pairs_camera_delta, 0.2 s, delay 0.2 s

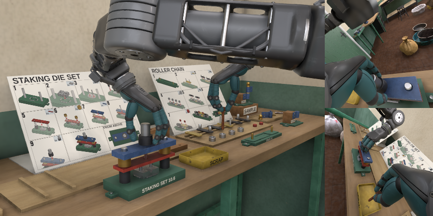R 183 -2 987, 0 98 18, -100 2 -6, 5, tips 15 37 124, 21 56 125, 3 58 125, -12 52 122. L -45 76 849, -1 98 19, -96 -6 26, 44, tips 15 -17 124, 21 -77 125, 4 -76 125, -13 -77 122. Base. Camera 354, 0 -98 -18

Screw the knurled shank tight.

R: position x=+0 y=+0 z=+0 grip=-5 thumb thumb_x=+0 thumb_y=+13 thumb_z=-4 index index_x=+0 index_y=-6 index_z=-2 middle middle_x=+1 middle_y=-9 middle_z=-4 ring ring_x=+0 ring_y=+0 ring_z=+0 | L: position x=+1 y=-1 z=-2 rotation rx=+0.6 ry=-55.8 rz=-10.6 grip=+1 thumb thumb_x=+0 thumb_y=+0 thumb_z=+0 index index_x=+0 index_y=+0 index_z=+0 middle middle_x=+0 middle_y=+0 middle_z=+0 ring ring_x=+0 ring_y=+0 ring_z=+0 | base forward=+0 left=+0 turn_left=+0.0
